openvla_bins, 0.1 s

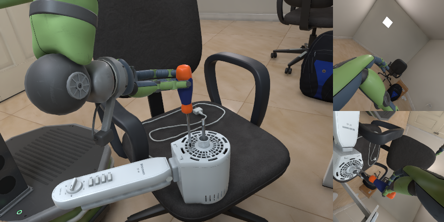R 36 -60 518, 93 -9 35, -36 -19 91, 21, tips 24 49 145, 21 88 145, 4 83 147. L -296 -662 1097, 98 21 0, -13 62 -77, 118, tips 15 27 141, 23 -110 144, 6 -110 144. Camera 987, -10 -85 -52

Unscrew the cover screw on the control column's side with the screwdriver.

129 127 127 128 131 130 13 128 128 128 128 128 128 128 128 128 128 128 128 128 128 128 255 128 128 128 128 128 128 128 128 128
